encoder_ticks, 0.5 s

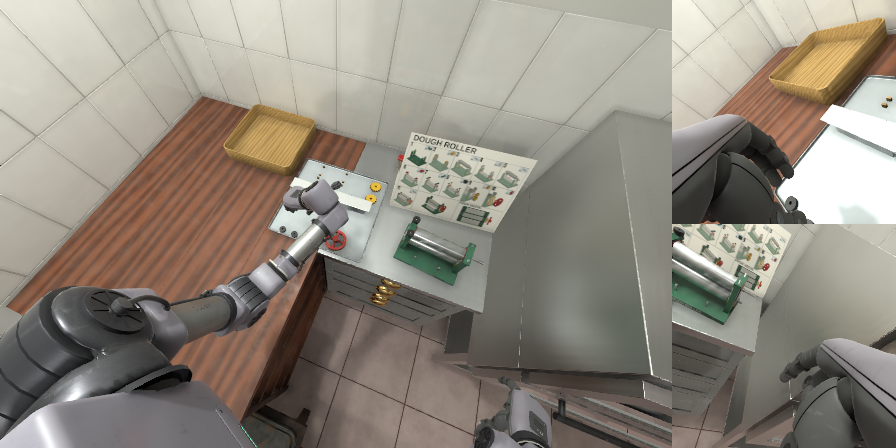R joints -14 6 125 4 -74 3, 390 -289 217, 0 0 -100, 100 0 0, 62, tips 15 -6 124, 25 99 125, 5 44 74, -11 40 66, -27 37 59. L joints 12 8 81 -30 -94 90, 459 435 173, 0 0 -100, 5 -100 0, 33, tips 15 -23 124, 23 -70 125, 5 -71 125, -11 -40 66, -27 -38 59. Torso joints 746. Base. Head 43 63. Camera 206 44 939, 33 31 -89, 68 -73 0
1884,2113,3475,2088,1207,2088,62,15,-6,124,25,99,125,5,44,74,-11,40,66,-27,37,59,2189,2134,2969,1710,982,3067,33,15,-23,124,23,-70,125,5,-71,125,-11,-40,66,-27,-38,59,746,0,0,2048,2539,2764

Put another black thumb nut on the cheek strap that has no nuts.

1883,2117,3475,2091,1209,2090,63,15,-6,124,25,98,125,5,44,74,-11,40,66,-27,38,59,2190,2133,2968,1710,982,3067,33,15,-23,124,23,-71,125,5,-71,125,-11,-40,65,-27,-38,59,746,-13,19,2128,2539,2764
